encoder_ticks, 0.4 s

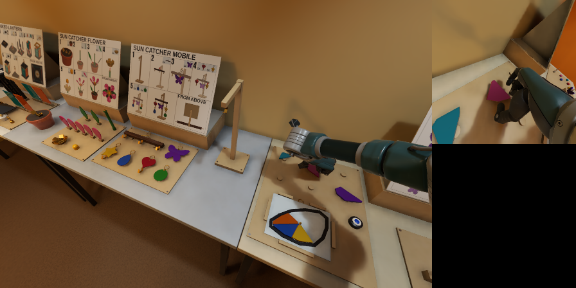R joints 94 17 -125 74 -118 81 -42, 671 -144 23, 20 -6 -98, 37 -92 13, 30, tips 16 16 107, 16 78 107, 6 43 74, -10 40 66, -22 39 59. Torso joints 612. Base. Camera 130 30 571, 65 28 -70, 40 -92 0
3121,2236,625,2887,708,2968,1570,30,16,16,107,16,78,107,6,43,74,-10,40,66,-22,39,59,612,0,0,2048

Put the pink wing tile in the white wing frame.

3121,2241,617,2886,685,2936,1549,30,15,16,107,16,78,107,6,43,74,-10,40,66,-21,39,59,612,0,0,2048
